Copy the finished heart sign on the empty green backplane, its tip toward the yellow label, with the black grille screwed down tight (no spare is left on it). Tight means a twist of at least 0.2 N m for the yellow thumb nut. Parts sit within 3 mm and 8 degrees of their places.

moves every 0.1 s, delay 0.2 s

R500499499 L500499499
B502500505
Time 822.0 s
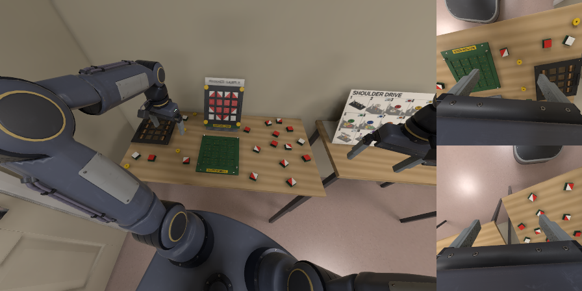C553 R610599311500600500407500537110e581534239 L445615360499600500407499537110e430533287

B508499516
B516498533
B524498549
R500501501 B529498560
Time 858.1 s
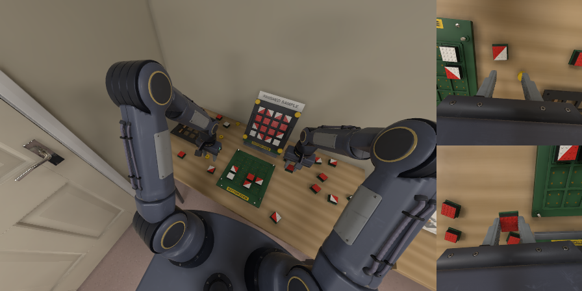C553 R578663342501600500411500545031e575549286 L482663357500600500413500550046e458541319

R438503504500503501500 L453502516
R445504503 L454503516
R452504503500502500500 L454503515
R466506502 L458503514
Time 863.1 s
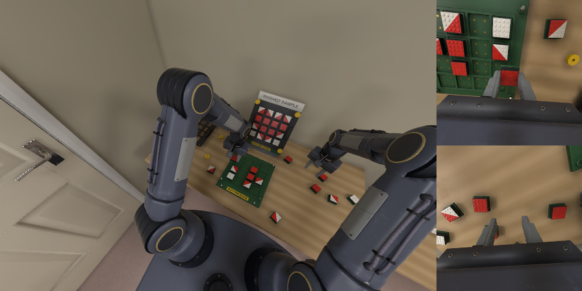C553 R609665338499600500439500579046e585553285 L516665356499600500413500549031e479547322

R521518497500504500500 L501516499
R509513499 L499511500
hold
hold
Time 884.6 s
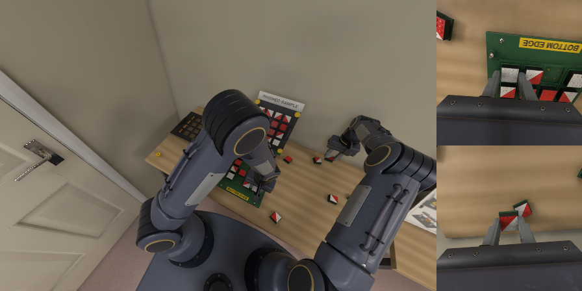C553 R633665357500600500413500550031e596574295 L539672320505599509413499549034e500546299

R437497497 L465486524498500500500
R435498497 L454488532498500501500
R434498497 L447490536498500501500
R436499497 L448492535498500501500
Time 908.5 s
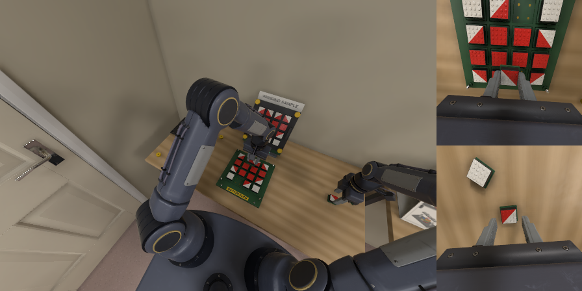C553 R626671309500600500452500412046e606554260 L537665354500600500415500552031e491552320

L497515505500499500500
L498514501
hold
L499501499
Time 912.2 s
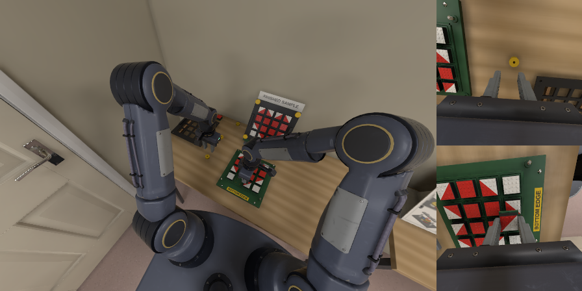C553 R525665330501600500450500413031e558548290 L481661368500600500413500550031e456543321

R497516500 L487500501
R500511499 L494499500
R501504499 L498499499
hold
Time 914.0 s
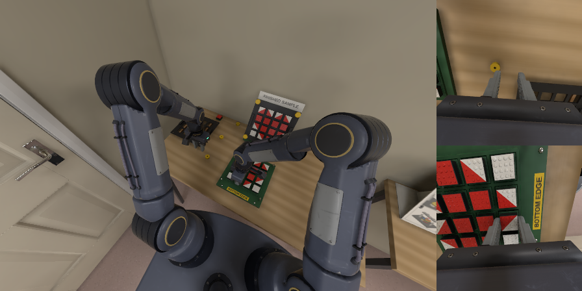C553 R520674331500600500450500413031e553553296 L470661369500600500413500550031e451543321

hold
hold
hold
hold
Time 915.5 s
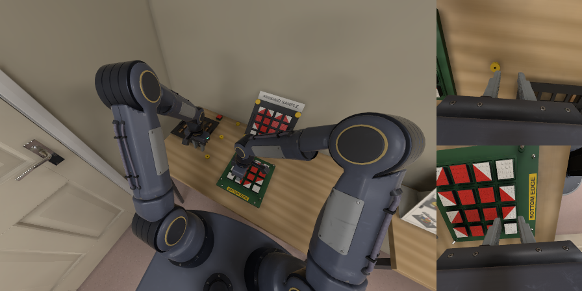C553 R520661331500600501450501413031e557547289 L470661369500600500413500550031e451543321

hold
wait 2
B501503500
B502512501
B504526501
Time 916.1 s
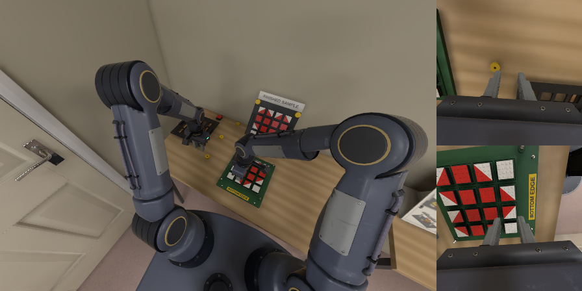C553 R520661331500600500450500413031e557547289 L470661369500600500413500550031e451543321

B506539501
B507550501
B508559502
B509564502
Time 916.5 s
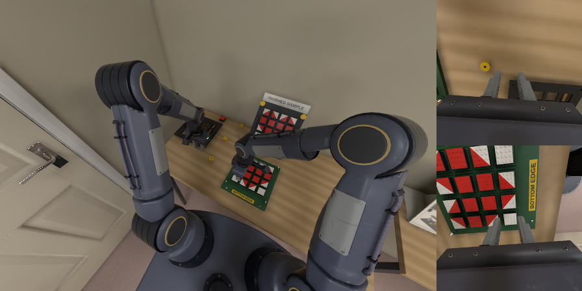C553 R520661331500600501450500413031e556547290 L470661369500600500413500550031e450543322

R499499499 B510566503
B510563503
B509557502
B508550501
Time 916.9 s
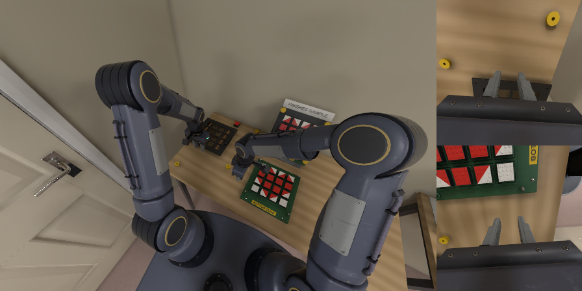C553 R520661331500600500450500413031e557547289 L470661369500600500413500550031e451543321

B505537501
B503525501
hold
hold
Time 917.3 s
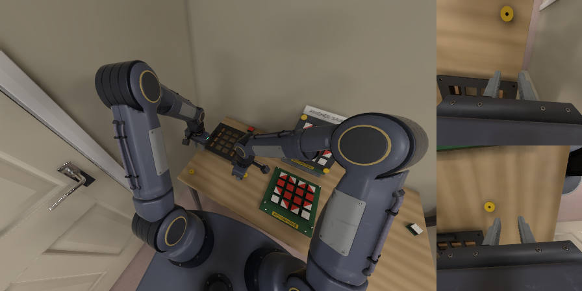C553 R520661330500600500450500413031e558547288 L471661369500600500413500550031e452543320

hold
hold
hold
hold
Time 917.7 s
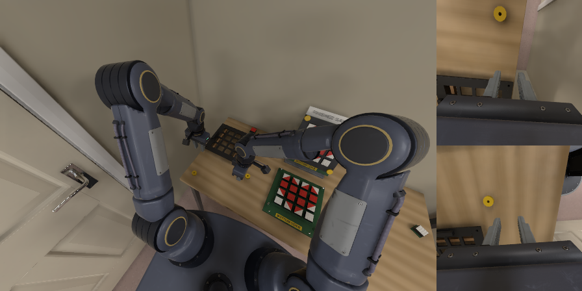C553 R520661331500600500450500413031e557547289 L471661369500600500413500550031e451543321

hold
hold
R502499505500506500500 L503499504
R504498513500513500500 L506499509
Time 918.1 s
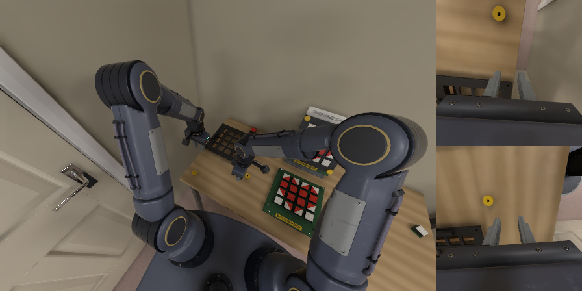C553 R520661331500600500450500413031e557547289 L470661369500600500413500550031e451543321

R507498524500523500500 L510498517
R510498532500530500500 L514498522
R511499535500533500500 L515499525
R510500536501534500500 L515501526
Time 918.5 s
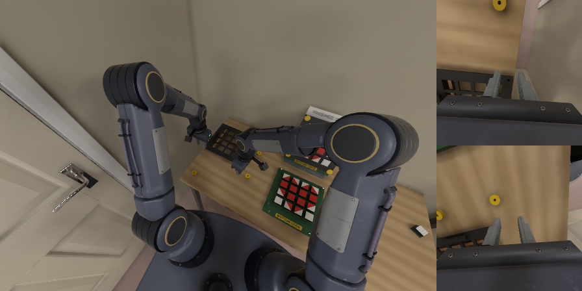C553 R522661338500600500432500427031e556548291 L473661374500600500413500550031e453545323

R510502535501534500500 L515502525
R510502535501534500500 L515502525500501500500
R511503536501534500500 L515503525
R510505536501534500500 L515504526
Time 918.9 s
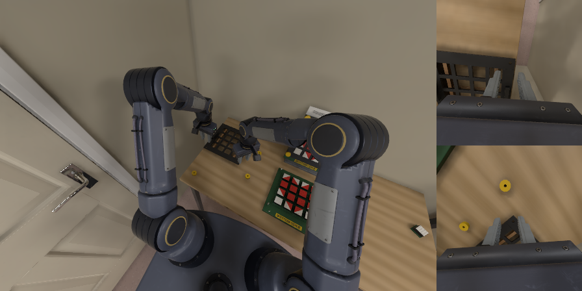C553 R526661353500600500405500468031e552553296 L479662385500600500413500550031e457550330

R510506535500534500500 L515505526
R510507534500533500500 L515505525
R510507532501531500500 L514506522
R509508527501527500500 L512506519
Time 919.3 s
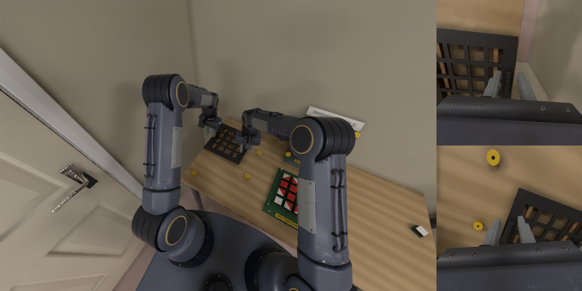C553 R530663368500600499401500516031e548562303 L485664396500600500414500550031e462557336

R506509519501519500500 L509508514
R504510511501511500500 L505509508
R502506504501505500500 L502506502
hold
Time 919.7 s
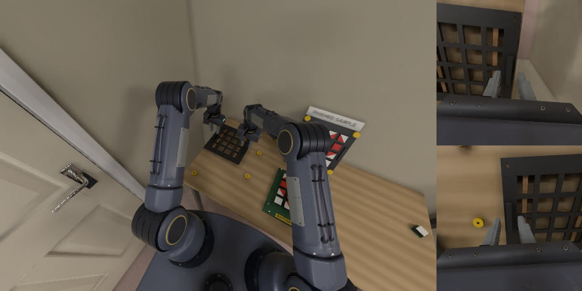C553 R533667378500600500412500548031e545572309 L490667404500600500414500550031e466565341

R500499499
L500499499
R500500499 L500501499
R500507499 L500508499
R500515498 L501516499500501500500
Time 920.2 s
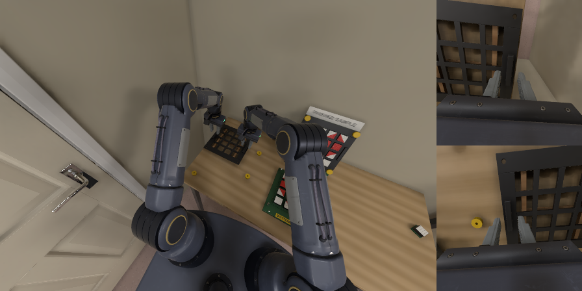C553 R533669379500600500414500551031e545573310 L490668404500600500414500550031e467566343

R501516498 L501516499
R501510499 L501510499
L500504498
R500501499
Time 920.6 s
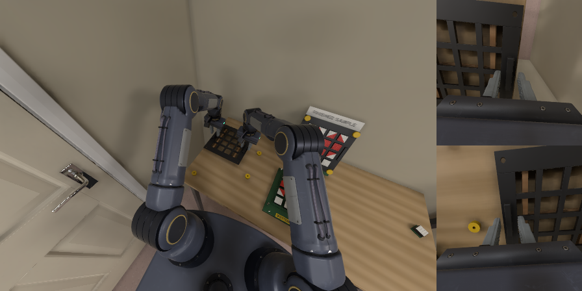C553 R533673379500600500414500550031e545576311 L490674404500600500414500551031e467569344

hold
R500499498500501500477 L501498499500500500477
hold
R501499499 L501499499
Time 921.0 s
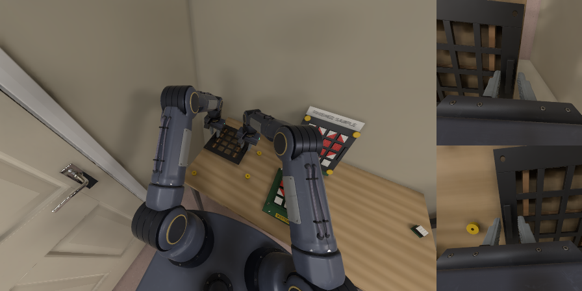C553 R533675379500600500414500550031e545577312 L490675404500600500414500551031e467570345

hold
hold
L500499499
hold
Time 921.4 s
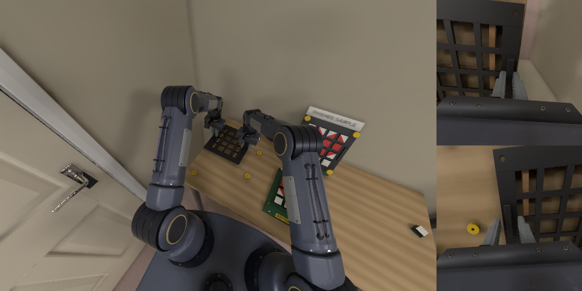C553 R533675379500600500414500551031e545577312 L490675404500600500414500551011e467570345

L500499499501500500496
hold
hold
R500498499500500501496
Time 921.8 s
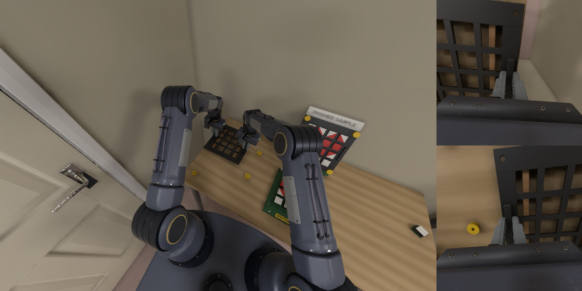C553 R533675379500600500414500551012e545577312 L490675404500600500414500551011e467570345

R500495499 L500495499
R500490498 L501490499
R500483498500500500500 L501483499
R500480498 L501480499
R500484499 L501484499
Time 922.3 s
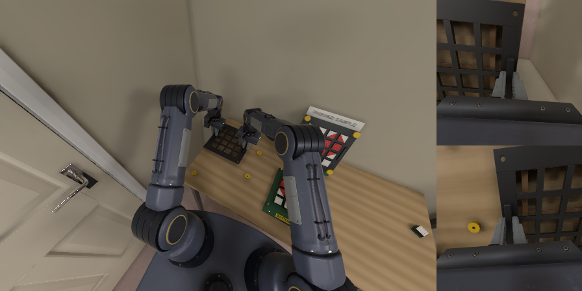C553 R533672379500600500414500551012e545576311 L490672404500600500414500551011e467569344

hold
hold
hold
R505494489 L505494489
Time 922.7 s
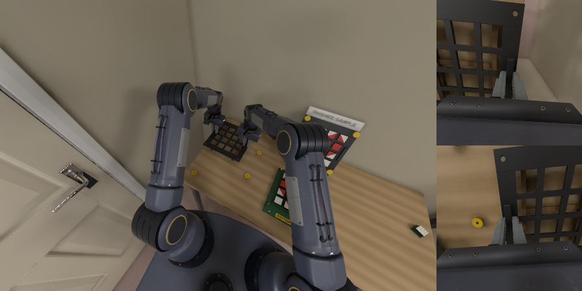C553 R533668379500600500414500551012e545573310 L490668404500600500414500551011e466566342

R511489478 L511489478
R519488464 L520488464
R526492452 L527491452
R532494446 L532494446
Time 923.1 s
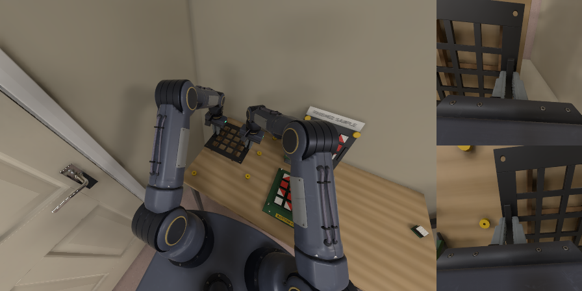C553 R536665374500600501414500551012e547568307 L493665399500600500414500551011e467563340

R534495446 L534494445
R536496446 L536496446
R538497446 L538496447
R539498448 L539497448
